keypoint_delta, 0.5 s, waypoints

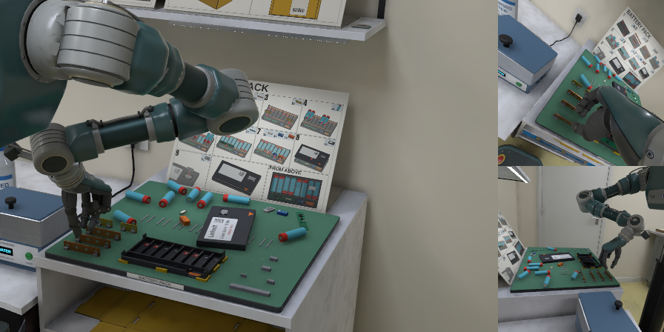R -303 609 1279, 0 100 0, 36 0 93, 17, tips 15 31 124, 24 63 125, 6 62 125, -10 40 66, -21 39 59. Base. Camera 677, 2 34 94, 100 -4 0

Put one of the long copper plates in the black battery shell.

R499523499499500496502500504t500501500i500499500m500499500r500500500l500500500 B500500500
